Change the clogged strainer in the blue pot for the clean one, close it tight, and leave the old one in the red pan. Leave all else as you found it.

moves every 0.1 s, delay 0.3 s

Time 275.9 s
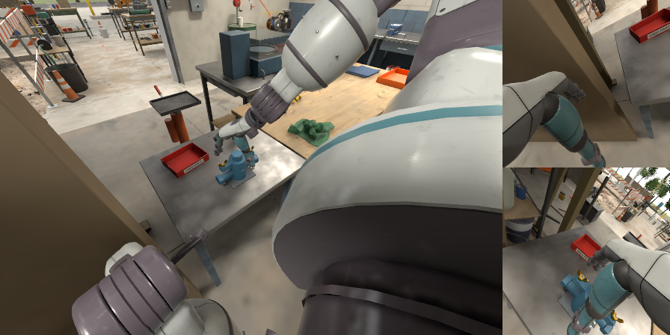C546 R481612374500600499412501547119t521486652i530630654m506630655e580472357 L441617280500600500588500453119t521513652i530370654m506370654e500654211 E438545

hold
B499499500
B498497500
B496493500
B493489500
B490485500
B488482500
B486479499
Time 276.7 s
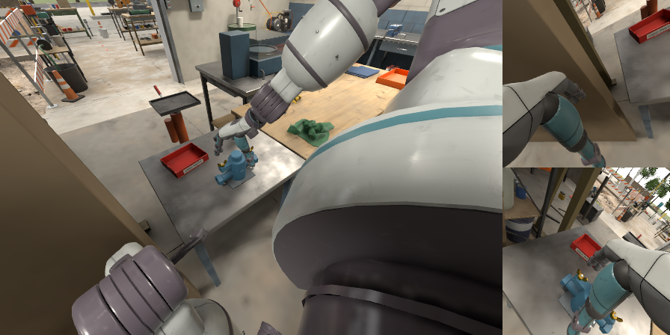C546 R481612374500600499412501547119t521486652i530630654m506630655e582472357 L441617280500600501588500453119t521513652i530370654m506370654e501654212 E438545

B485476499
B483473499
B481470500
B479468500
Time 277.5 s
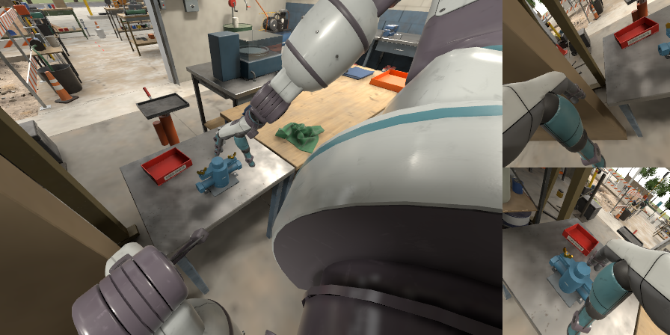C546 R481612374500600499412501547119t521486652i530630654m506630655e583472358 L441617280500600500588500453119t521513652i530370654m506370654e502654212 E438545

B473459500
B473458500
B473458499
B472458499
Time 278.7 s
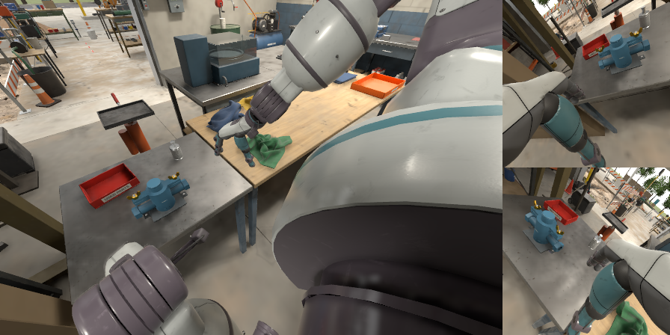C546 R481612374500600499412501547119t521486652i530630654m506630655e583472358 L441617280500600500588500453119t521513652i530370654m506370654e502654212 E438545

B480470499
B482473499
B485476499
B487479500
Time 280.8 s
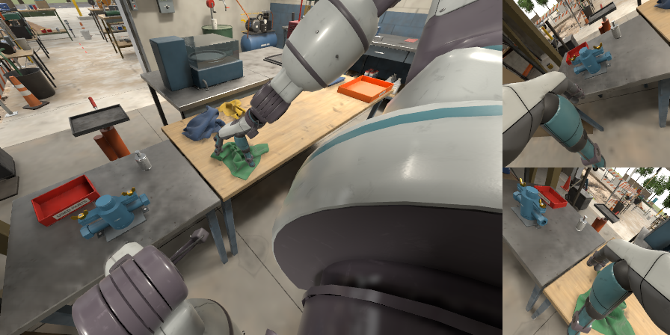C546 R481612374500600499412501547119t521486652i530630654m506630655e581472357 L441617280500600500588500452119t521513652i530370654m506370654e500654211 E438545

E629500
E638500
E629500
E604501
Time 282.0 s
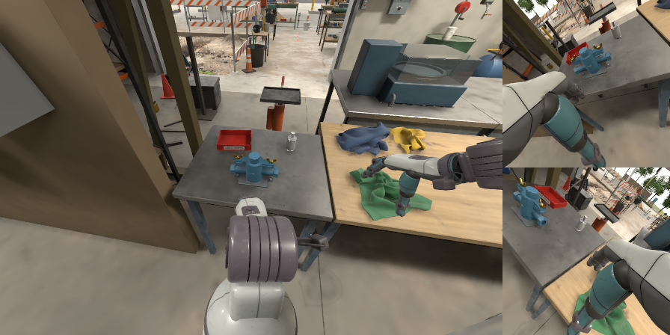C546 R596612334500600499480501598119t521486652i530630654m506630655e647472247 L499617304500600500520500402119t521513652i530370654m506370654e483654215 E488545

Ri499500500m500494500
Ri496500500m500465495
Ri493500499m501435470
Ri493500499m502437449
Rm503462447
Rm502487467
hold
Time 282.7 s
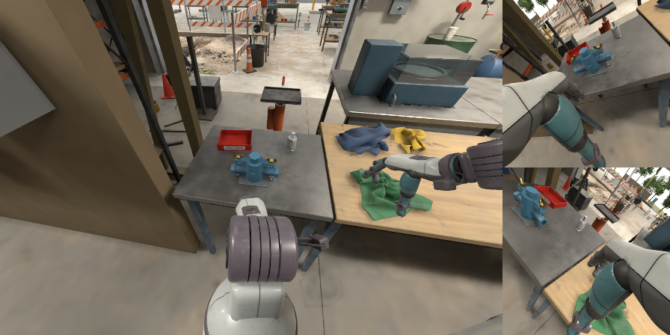C546 R596612334500600499480501598097t521486652i525629653m506578638e647472247 L499617304500600500520500402119t521513652i530370654m506370654e483654215 E488545

Rm500499496
hold
hold
hold
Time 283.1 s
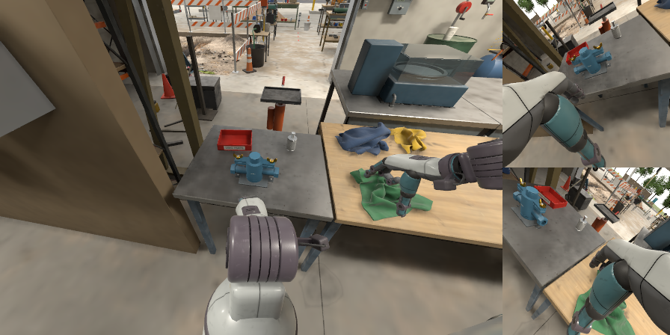C546 R596612334500600499480501598085t521486652i522629653m508555594e647472247 L499617304500600500520500402119t521513652i530370654m506370654e483654215 E488545

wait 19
R501499501e504505495
R503499501501501500500e509511490
R503499501e514516486
R503499500501501500500e516520484
R501500500e517523484
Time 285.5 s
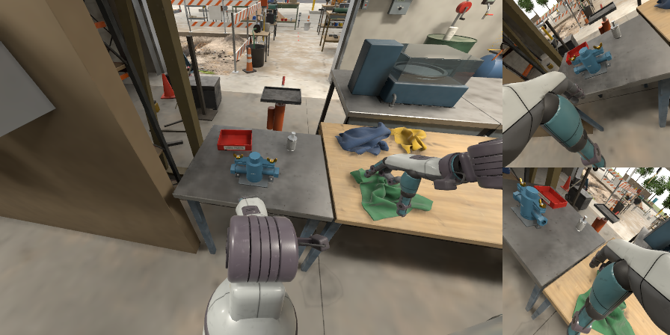C546 R597611334500600500480500598085t521486652i522629653m508555593e648473245 L499617304500600500520500402119t521513652i530370654m506370654e483654215 E488545

R499501499e515523485
R497501499499499500500e512521488
R497501499e509516492
Re505509496
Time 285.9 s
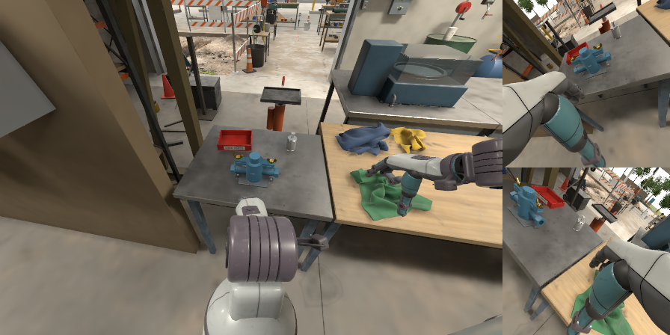C546 R597612334500600501481499598085t521486652i522629653m508555593e654482239 L499617304500600500520500402119t521513652i530370654m506370654e483654215 E488545

hold
hold
hold
R490499506500499500500t500501500i500495501
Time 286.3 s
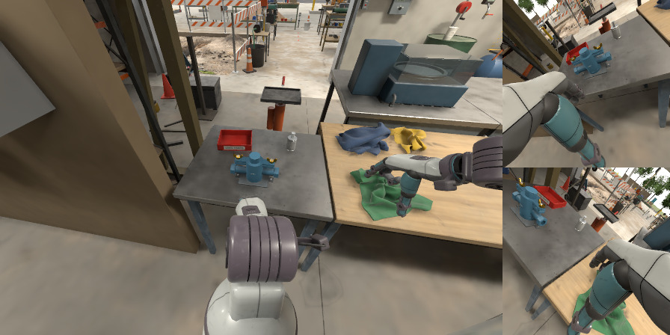C546 R596612334499600500480500598085t521486652i522629653m508555593e657486236 L499617304500600500520500402119t521513652i530370654m506370654e483654215 E488545

R480498512t500504501i500489502
R470499519500498500500t500507502i500487502
R465498523500498500500t500509501i500487501
R462498524500498500500t500511500i500489500
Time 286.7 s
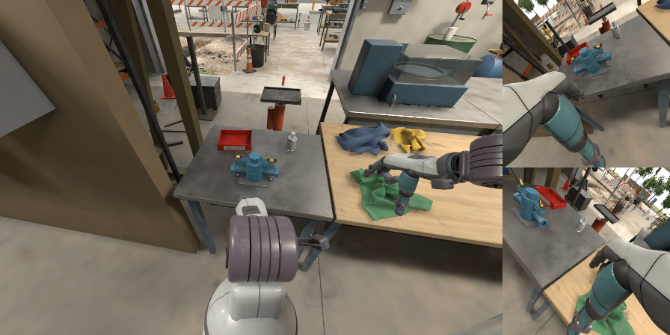C546 R593611336499600500479500598081t521488652i522624654m508555593e658488240 L499617304500600501520501402119t521513652i530370654m506370654e483654215 E488545

R462497523t500511500i500489500
R465498522500498500500t500510500i500489500e512558528
R467498520t500510500i500489500
R473498517501499500500t500511500i500489500
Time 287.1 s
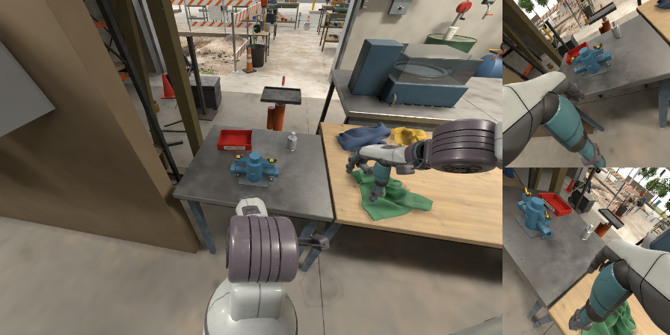C546 R578610345500600499477501597061t522500653i522608655m508555593e662503252 L499617304500600500520500402119t521513652i530370654m506370654e483654215 E488545

R481499511501499500500t500510500i500489500e505559513
R489499507t500510500i501490500e503546506
R493499505501500500500t500510500i500495500e502555501
R493500505t500510500i500497500
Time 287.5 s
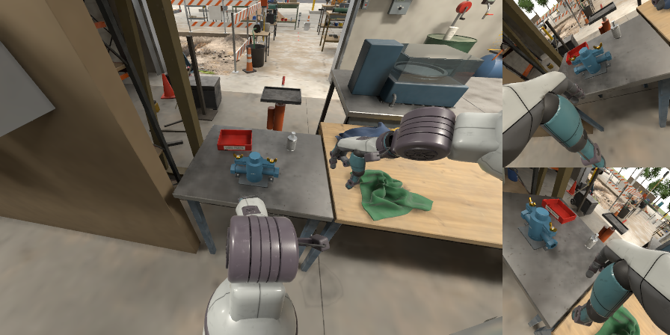C546 R567610352500600499475501597042t522513653i522595655m508555593e665530260 L498617304500600500520500402119t521513652i530370654m506370654e483654215 E488545

R492499506t500505500e492588501
R491501505t500505499i501491499m500500498e488573505
R490500506t500500499i500499500m500500499e488548509
R488499507500499499500t500503500e487537513
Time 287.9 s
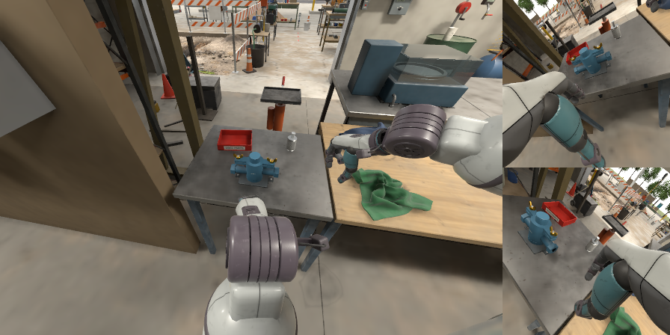C546 R564609355500600500475500597028t522524653i522589655m508555593e664557260 L499617304500600501520500402119t521513652i530370654m506370654e483654215 E488545

R481499511t500504500i500499500e478548522
R474499516500499500500t500499500i500501500m500500501e470552531
R467499521500499500500t500501500
R463498524500498500500
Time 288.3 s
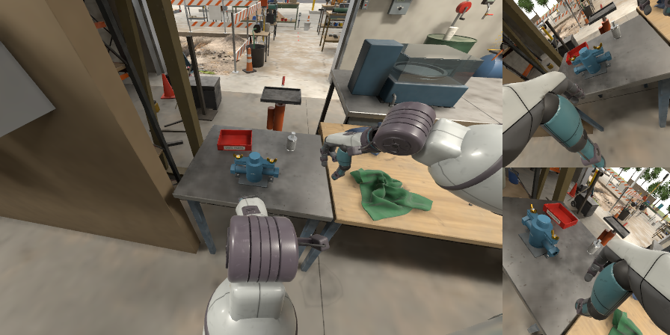C546 R559609358500600500474500597024t522526653i523587655m508555592e658576266 L499617304500600501520500402119t521513652i530370654m506370654e483654215 E488545

R461497524
R461497523500498500500
R462497523
R463498524501498500500
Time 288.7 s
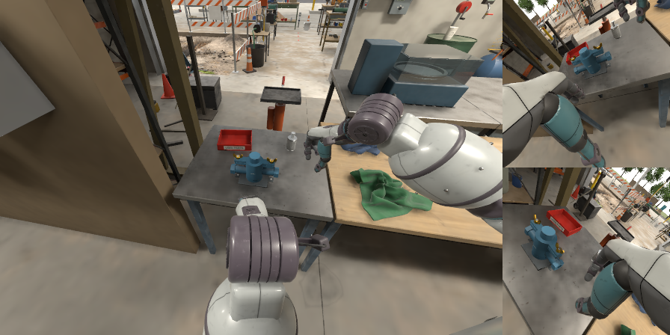C546 R545608366500600499472500596023t522527653i523587655m508554593e643593282 L499617304500600500520500402119t521513652i530370654m506370654e483654215 E488545

R464498523
R465498521500499500500
R470498518500498500500
R477498514
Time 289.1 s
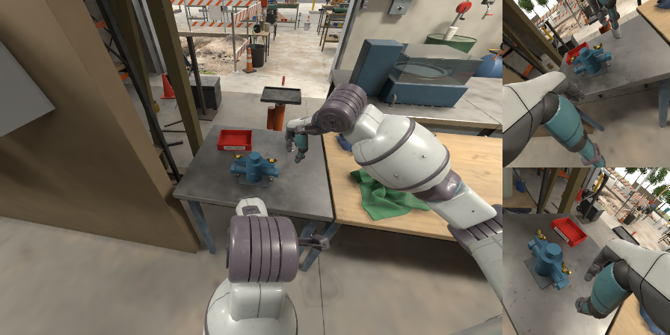C546 R530607376500600500470500595023t522527653i523587655m508555593e628601296 L499617304500600500520500402119t521513652i530370654m506370654e483654215 E488545

R487499508501499500500
R495499503
hold
hold
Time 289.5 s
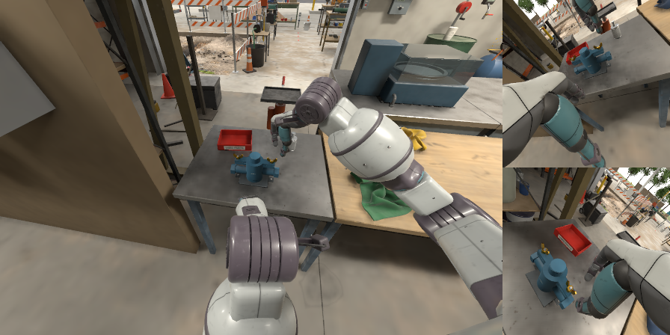C546 R520606382500600499468501595023t522527653i523587655m508555593e618603304 L499617304500600500520500402119t521513652i530370654m506370654e483654215 E488545

hold
R500509491
R500518482
R500524477
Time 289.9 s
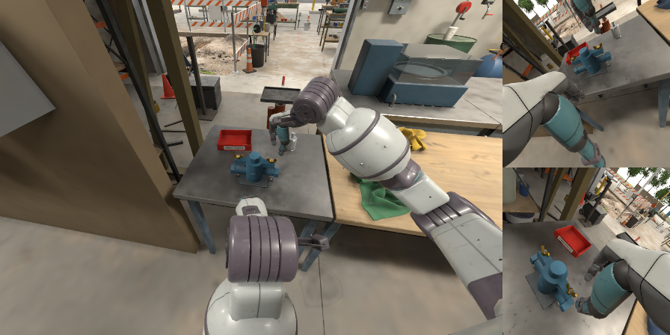C546 R520607382500600500468500595023t522527653i523587655m508555593e617603305 L499617304500600500520500402119t521513652i530370654m506370654e483654215 E488545

R500523480
R500523486
R500521493
R500519497
